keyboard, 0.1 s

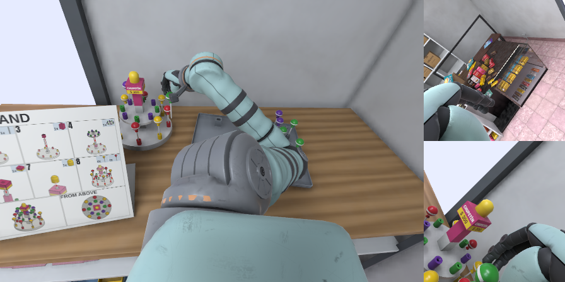R -97 351 554, -21 94 26, -58 -34 74, 20, tips 13 23 104, 20 54 105, 5 56 105. L -405 107 -339, -1 100 0, 100 1 -9, 81, tips 13 10 103, 18 -89 104, 3 -90 105. Base. Head -85 44. Camera 563, 6 69 72, 100 -9 0

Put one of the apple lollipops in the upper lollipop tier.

R> a23 r4 s4 x15
